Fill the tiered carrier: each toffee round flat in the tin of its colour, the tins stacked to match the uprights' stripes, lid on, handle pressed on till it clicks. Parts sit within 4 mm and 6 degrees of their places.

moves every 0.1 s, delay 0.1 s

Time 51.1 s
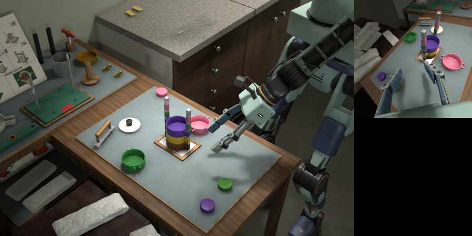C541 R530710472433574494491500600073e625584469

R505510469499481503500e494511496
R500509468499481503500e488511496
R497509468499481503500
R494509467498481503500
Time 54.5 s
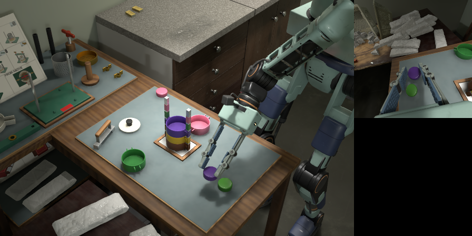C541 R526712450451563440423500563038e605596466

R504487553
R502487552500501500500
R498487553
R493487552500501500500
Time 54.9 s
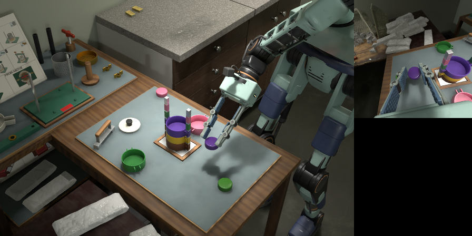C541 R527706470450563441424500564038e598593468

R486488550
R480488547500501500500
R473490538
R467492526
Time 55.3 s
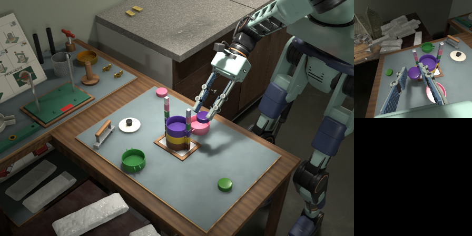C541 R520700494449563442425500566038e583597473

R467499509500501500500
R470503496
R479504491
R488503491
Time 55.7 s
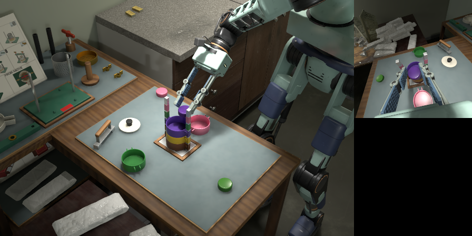C541 R507699497449563441425501566038e574598477

R495502494
R498501496
hold
hold
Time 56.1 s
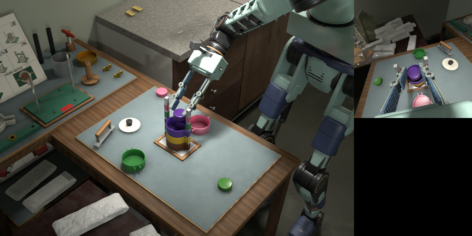C541 R505700495449563442425500566038e574599477

R500500500
hold
R500501500
R499506498
R497512496
R496517495
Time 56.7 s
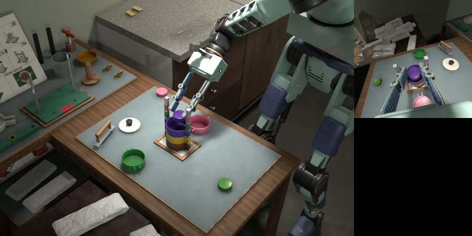C541 R504702494449563442425500566038e574600477

R496518496
R497515497
R499510499
R500505500
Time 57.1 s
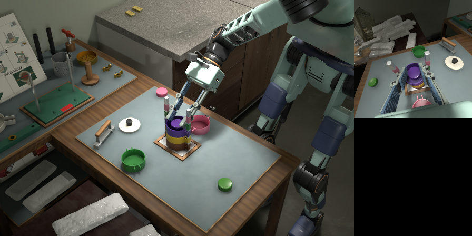C541 R503709492449563442425500566038e572605477

R501503500500500500503
R500501500
hold
hold
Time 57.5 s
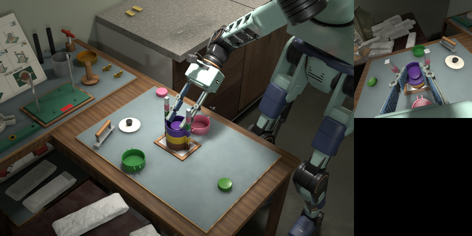C541 R503710492449563442425500566041e572606477

hold
hold
R500500500500500500497
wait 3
R500496500
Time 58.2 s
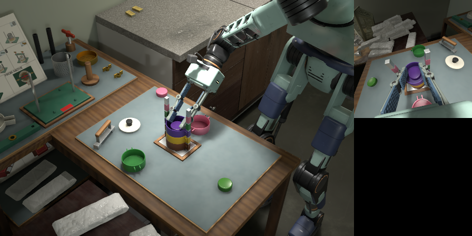C541 R503710492449563442425500566038e572606477

R501489500
R505481505
R510474512
R510471517500499500500
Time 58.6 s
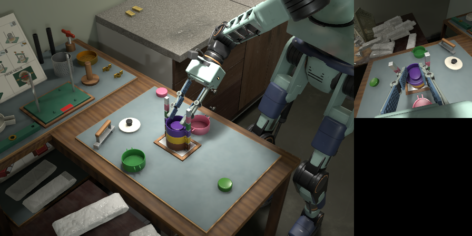C541 R503707493449563442425500566038e573603477

R506472519501497500500
R494471519501494499508
R478469517502490498500
R466471510503487497527
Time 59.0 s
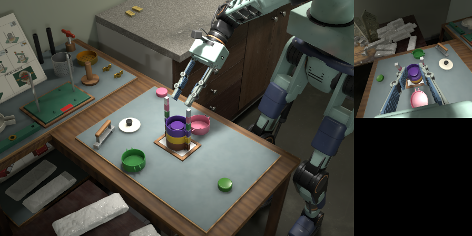C541 R505693501452564440422500563041e571595480

R462478499504486497500
R461486486505486498531
R461494473505485498500e488512506
R464502465504486498500
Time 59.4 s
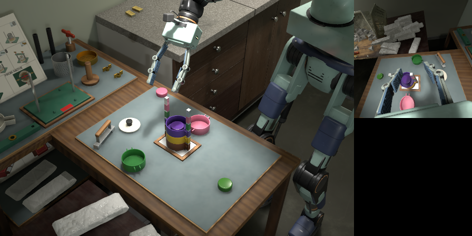C541 R490683501468569436411500545077e563593487

R469509461504488499500
R474519463503490500506
R480532468502492501500
R485542474501495501500
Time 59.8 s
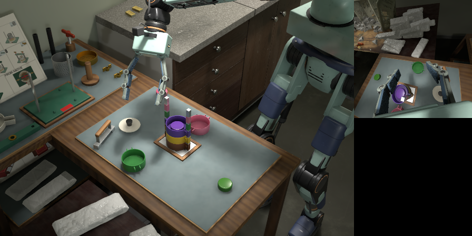C541 R476687485483574435403501526088e558601489

R490548478500497501500e491536503
R493549484500499501500e493536503
R496545489500500501500
R498535493
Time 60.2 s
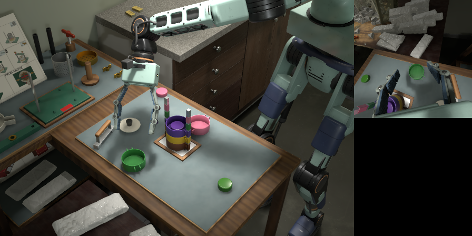C541 R471706476488575435402501519089e553615492

R499524495
R500513497
R500507499
R500503500500500500500
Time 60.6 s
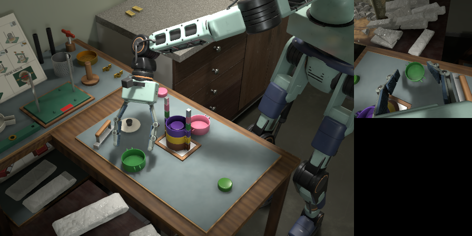C541 R470718473487575435402500520089e552622493

hold
hold
hold
R500506499
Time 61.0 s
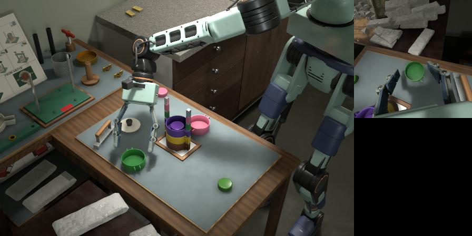C541 R470719473487575435402501520089e552623493

R499513497
R499520496
R499523496
R499518497
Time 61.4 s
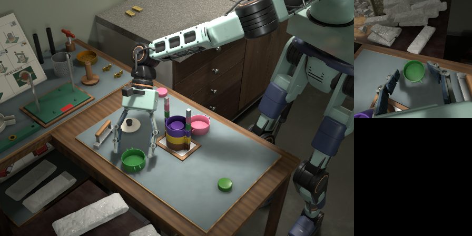C541 R470725472488575435402501520089e551626494

R500511498500500500478
R500505499
R500503499
R500502500
